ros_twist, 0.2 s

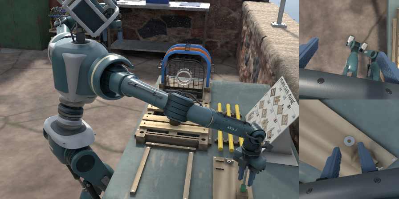R 345 -677 50, 0 0 -100, 0 -100 0, 32. L 400 363 359, 0 -1 -100, 26 -97 1, 110. Base. Camera -523 -1183 826, 56 71 -43, 79 -61 2

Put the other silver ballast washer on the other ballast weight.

right_twist: {linear: {x: 0.001, y: -0.005, z: -0.064}, angular: {x: 0.00, y: 0.00, z: 0.00}}
right_gripper: {position: 0.032}
left_twist: {linear: {x: 0.000, y: 0.000, z: 0.000}, angular: {x: 0.00, y: 0.00, z: 0.00}}
left_gripper: {position: 0.110}
cmd_vel: {linear: {x: 0.000, y: 0.000}, angular: {z: 0.00}}
